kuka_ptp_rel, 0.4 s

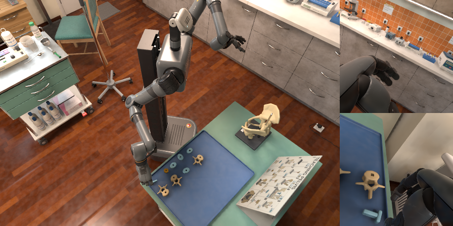R joints -52 8 62 122 44 -64 13, 21 -666 79, 3 2 -100, 40 -92 -1, 19, tips 17 22 123, 26 70 125, 6 44 75, -13 40 66. L joints -42 136 64 137 -116 100 7, 457 239 355, 86 2 -51, 3 -100 0, 72, tips 17 -2 123, 28 -91 124, 6 -90 125, -17 -91 121. Torso joints 661. Base. Camera 268 -1070 1389, -14 55 -82, 98 20 -3

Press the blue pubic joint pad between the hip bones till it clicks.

R: PTP_REL {A1 1.25, A2 -0.43, A3 -1.63, A4 -1.01, A5 -2.13, A6 1.19, A7 0.14}
R: GRIP(9.3)
R: SET_thumb({thumb_x 0.1, thumb_y 3.7, thumb_z 0.0})
R: SET_index({index_x -0.6, index_y -6.8, index_z 0.1})
L: PTP_REL {A1 0.01, A2 -0.07, A3 -0.03, A4 0.03, A5 -0.04, A6 -0.02, A7 -0.02}
L: GRIP(71.9)
